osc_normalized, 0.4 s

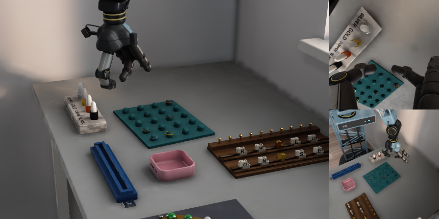R 550 214 852, 2 3 -100, 63 78 3, 36, tips 0 -31 158, 30 121 160, 0 28 160, -30 121 160. Base. Camera 376 -1213 1390, 19 90 -40, 98 -21 0

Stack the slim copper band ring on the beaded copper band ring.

[0.415, -0.095, -0.093, 0.000, 0.000, 0.000, 0.52, 0.000, 0.000, 0.000, 0.000, 0.016, -0.010, 0.000, 0.000, 0.000, 0.000, 0.000, 0.000, 0.000, 0.000, 0.000]
